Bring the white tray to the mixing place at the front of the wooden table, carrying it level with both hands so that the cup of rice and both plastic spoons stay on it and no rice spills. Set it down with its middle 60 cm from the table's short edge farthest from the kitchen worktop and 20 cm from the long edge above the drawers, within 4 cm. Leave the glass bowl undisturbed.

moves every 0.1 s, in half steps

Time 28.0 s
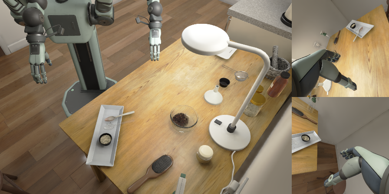C550 R403650407500600500503500400081t513490603i518589604m503590605r489590602e355598482 L508675469499600501497499600081t513510603i518411604m503410605r489410602e459592494

R497498503 L498498501
hold
Li501500500r500509501
Lm501500500r500536496
Li502500500m502500500r502554473
Lr502545457
Lr502522461
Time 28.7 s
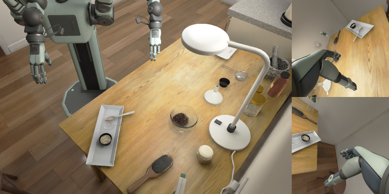C550 R402650407499600501503501400081t513490603i518589604m503590605r489590602e355598482 L508675469499600501497499600081t513510603i519411604m505410605r491463579e459592494

L497498503
hold
Lr500499496
hold
Ri501500500r500491501
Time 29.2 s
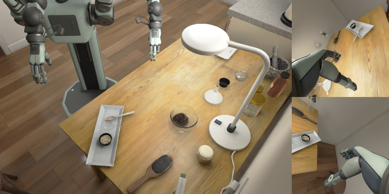C550 R402650407499600501503501400081t513490603i518589604m503590605r489590602e355598482 L508675469499600501497499600081t513511603i520411604m505411605r491467557e459592494

Rm501500500r500464495
Ri502500500m502500500r502446473
Rr502456456
Rr502479460
hold
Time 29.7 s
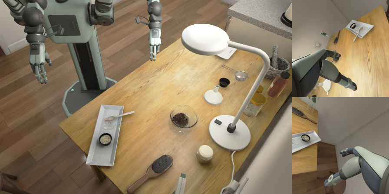C550 R403650407499600501503501400081t513490603i520589604m505590605r491534570e355598482 L508675469499600501497499600081t513511603i520411604m505411605r491466556e459592494

hold
Ri500499501r500500497 L497498500i500502501
R503502503497496497500t500503501i500494501m500496500 L491496486497502500500t500496501i500506501m500504500
R511502504495492497500t500507501i500490501m500493500 L484494471494502499500t500493501i500510501m500507500
R515504506493488495500t500510501i500489500m500490500 L478492454493502501500t500490501i500511500m500510500
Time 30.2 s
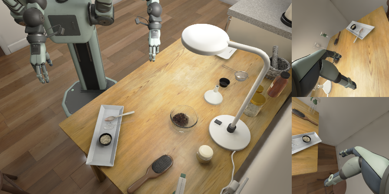C550 R404650407501600499506499400080t513492604i520582606m505586605r491534556e353598482 L507675466499600499498501600079t513507604i520417606m505414605r491466556e458592493

R519504508491486495500t500511500m500489500 L475492443490502500500t500490500i500511500m500511500e485494504
R523506507489482493500t500511500i500494499m500489500 L470490434490504500500t500489500i500510500m500511500e484494505
R529506510488480492500t500511500i500493500m500489500 L465488425487506500500t500489500i500511500m500511500e481502492
R530508509487478490500t500511500i500490500m500489500 L462488415486506501500t500489500i500511500m500511500e478510476
R532510508484478490500t500511500i500489500m500489500 L460488409486506501500t500488500i500504500m500512500
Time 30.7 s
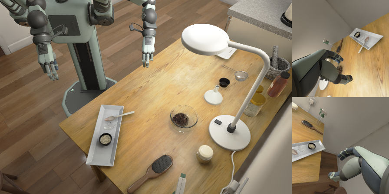C550 R411652409508599490522488403048t513509605i520569605m505569605r491534556e348597481 L499673446498599489502511599046t513491605i520434605m505431605r491466556e453592491

R535510508484476490500t500511500i500489500m500488500 L458486400484506500500t500496500i500504500m500505500
R537510511484474490500t500503500i500499500m500498500 L455486397483506501500t500497500i500503500m500505500
R539510510484472490500t501514497i500493499m500493498r500500498 L454486396483506501500t500497500
R539510510483472488500t500499500i500498500m500498500r501500500 L453484394483506501500t500498500
R539510510483470488500t500502500i500496500m500497500 L450484388482506500500t501488498i500506499m500506498r500500498
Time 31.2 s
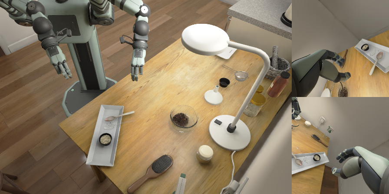C550 R422655410521595478542471414023t513523603i520559605m505558604r492534555e343599477 L487670418496597476507525597032t513484605i520439606m505439605r491466556e447596484

R539512510483470488500t500504500i500497500m500497500 L450486388480506501500t500498500i500501500m500501500r500500499
R539512510483472488500t501519495i499491498m500492497r500500498 L452486390481506502500i500499500m500499500e488534460
R539512510483472488500t500500501i501500500m500500501r499500500 L452484390483506501500r500500501
R539510510483472488500t499495501i500502500m500503501 L451486393482508500500
R538510508483474488500 L454486396482506500500
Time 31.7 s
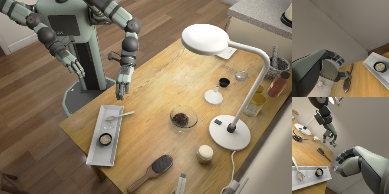C550 R434658412537588472559454433018t513526604i520556605m505556605r492533555e340604472 L474666388493592461513540591030t513481605i520439605m505439605r491466555e444604475

R535510508486476489500m500502500 L459486402483506501500
R535510508487476490500t500498500 L457486406484506503500
R532510508485476491500 L461488413486504501500
R529508507487478493500 L464490421487504500500
R522506505488482492500 L469490430487504500500
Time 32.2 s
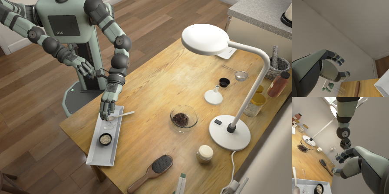C550 R443661413550581470567441454024t512521604i519557605m505558605r491534555e341612466 L464663362489586450516551584030t513482605i520439605m505439605r491466556e447615466

R521506506491484492500 L472492440487504500500
R518504506492486494500 L476492452490504500500
R514504504493490495500 L481494464493502501500
R507502505496494498500 L488494482
L495496497
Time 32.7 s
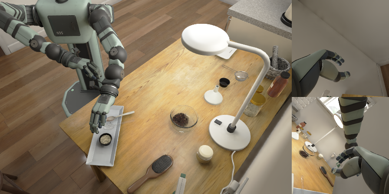C550 R448662414557577471568436465024t512521604i519557605m505558605r491534555e343616463 L459662350487582444517557580030t513482605i520439605m505439605r491466556e451625461

hold
hold
hold
hold
L495498504
R497496503
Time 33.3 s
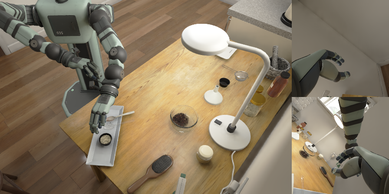C550 R448662414557577471568436465024t512521604i519557605m505558605r491534555e343616463 L459662350487582444517557580030t513482605i520439605m505439605r491466556e451625461

hold
R497498503
hold
hold
R497500503e498512494 L498502504
R497508503e498520494 L498510504e500520497
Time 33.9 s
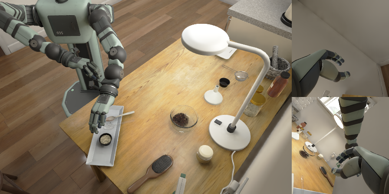C550 R448662414557576471568436465024t512521604i519557605m505558605r491534555e342617462 L459662350487582444517557580030t513482605i520439605m505439605r491466556e451625461

R497522503e499528496 L498520504e500530497
R498534501e500538497 L497532503e502542496
R498542501e502546496 L497542503e502548496
R498552501e503550495 L497552503e502552496
R497548503e502548496 L498548504e502550496
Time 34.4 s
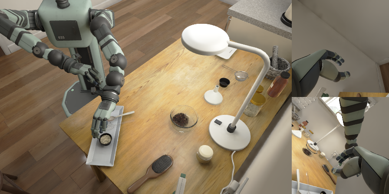C550 R448672414557576471568436465024t512521604i519557605m505558605r491534555e342626462 L459672350488582444518557580030t513482605i520439605m505439605r491466556e450634461

R498542504e500546497 L497540505e503548497
R498536504e502546499 L495536504e503548497
R497538503e502546499 L497538503e505550496
R498542501e502546499 L498542504e505552496
R498542501e502548499 L500542503e503552497
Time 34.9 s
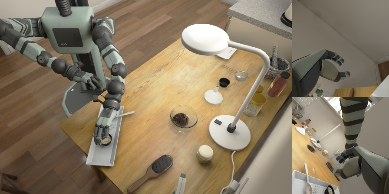C550 R448682414557576471568436465024t512521604i519557605m505558605r491534555e342637462 L459682350488582444518557580030t513482605i520439605m505439605r491466556e450645461

R498542501e502548499 L498540504e503552497
R497544503e500550497 L497542503e503552497
R497544503e500548497 L497542503e503552497
R498540501e502546499 L497540503e503550497
R498540501e502546499 L498540504e503550497
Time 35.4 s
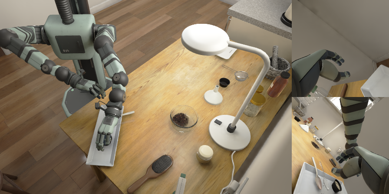C550 R448695414557576471568436465024t512521604i519557605m505558605r491534555e342649462 L459695350488582444518557580030t513482605i520439605m505439605r491466556e450657461

R500542503e502548499 L498542504e503550497
R498540501e500548497 L498542504e503550497
R498538501e500546500 L497538503e503550497
R497530503e498542501 L498528501e504548499
R497518503e500528500 L497516503e504534499
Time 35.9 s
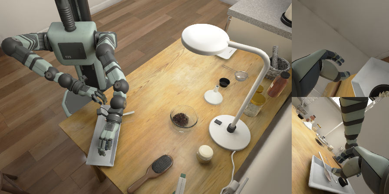C550 R448706414557577471568436465024t512521604i519557605m505558605r491534555e342661462 L458706350488582444518557580030t513482605i520439605m505439605r491466556e450669461

L498504504
hold
hold
hold
hold
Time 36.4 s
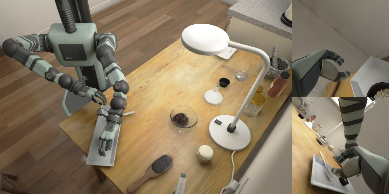C550 R448707414557577471568436465024t512521604i519557605m505558605r491534555e342662462 L459707350488582444517557580030t513482605i520439605m505439605r491466556e450670461

R507514499 L497514497
R515528496 L498528491
R519538492 L498536488
R518536490 L498534488
R512536498 L495532494
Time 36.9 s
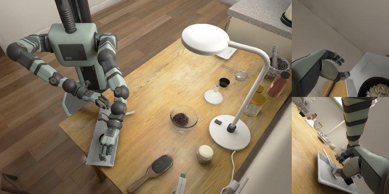C550 R452714412557577471568436465024t512521604i519557605m505558605r491534555e346667460 L458714347488582444517557580030t513482605i520439605m505439605r491466556e452675459

R500532503 L500532500
R477518513 L517520502
R459506523500502500500 L535504505500498500500
R455498521 L540498511500496500500
R459498513500504500500 L534496519500496500500
